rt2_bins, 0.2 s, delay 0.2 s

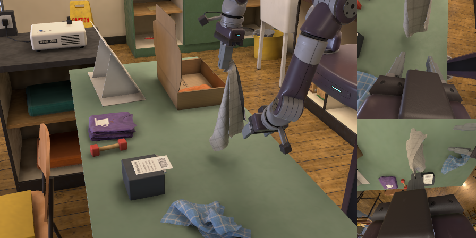R 479 -53 341, 14 0 -99, -15 99 -2, 2. L 425 100 175, 3 -71 -71, -100 0 -4, 57. Base. Camera 924 1137 815, -22 -86 -47, -97 25 -1

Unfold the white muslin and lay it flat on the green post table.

0 128 128 128 128 128 128 246 128 128 128 128 128 128 99 128 128 128
